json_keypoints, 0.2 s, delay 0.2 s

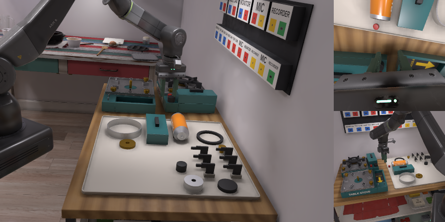R 571 -342 111, 1 0 -100, -70 71 -1, 40. Base. Camera -517 -817 532, 85 37 -39, 43 -90 10
{"arm": {"points": [570.2, -341.6, 231.2, 592.0, -363.2, 111.5, 550.2, -320.8, 111.0]}, "base": [0.0, 0.0, 0.000]}

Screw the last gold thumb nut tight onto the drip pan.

{"arm": {"points": [521.6, -436.8, 229.7, 551.8, -444.3, 110.1, 493.7, -431.4, 109.4]}}
